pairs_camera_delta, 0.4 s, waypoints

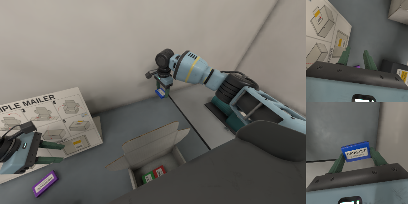R 56 -62 649, 0 68 73, -52 -63 58, 74. L -354 193 401, 42 46 78, 43 66 -62, 40. Base. Camera 1333, 0 -69 -73

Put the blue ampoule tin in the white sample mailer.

R: position x=+0 y=+0 z=+0 rotation rx=-0.2 ry=-0.2 rz=+0.3 grip=-10 | L: position x=+0 y=+0 z=+0 | base forward=-43 left=-15 turn_left=+0.0
